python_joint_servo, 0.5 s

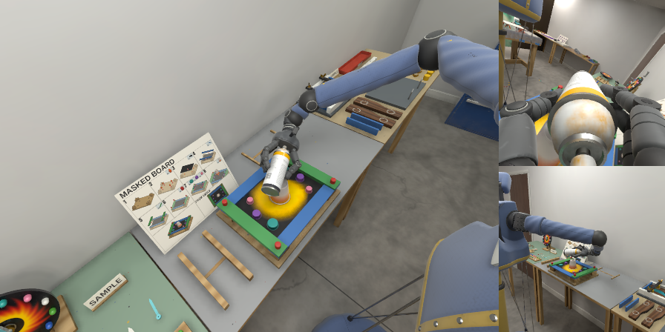R joints 73 66 -100 99 -25 64 109, 637 -249 1115, -24 96 -16, 89 28 36, 58, tips 0 -41 177, 15 40 178, -15 38 178. Torso joints 891. Base. Camera 375 257 1773, 41 -53 -74, -83 -55 -7
arm.servo_j([1.268, 1.159, -1.741, 1.729, -0.432, 1.108, 1.904])
arm.gripper.move(0.058)
arm.move_thumb(0.000, -0.041, 0.177)
arm.move_index(0.015, 0.040, 0.178)
arm.move_middle(-0.015, 0.038, 0.178)
torso.move(0.891)
base.move(0.000, 0.000, 0.000)

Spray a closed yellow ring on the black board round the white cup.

arm.servo_j([1.530, 1.169, -1.949, 1.720, -0.619, 1.035, 1.466])
arm.gripper.move(0.043)
arm.move_thumb(0.000, -0.030, 0.174)
arm.move_index(0.015, 0.031, 0.176)
arm.move_middle(-0.015, 0.030, 0.176)
